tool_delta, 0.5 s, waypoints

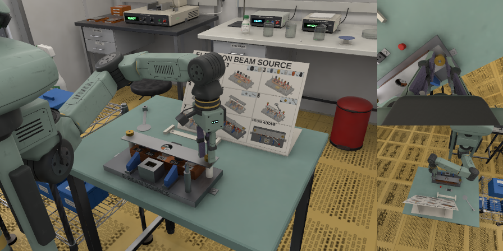R 31 496 725, 0 100 0, 37 0 -93, 24. Base. Camera 595, -2 49 87, 100 5 0

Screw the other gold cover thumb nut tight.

R500500500500499522490
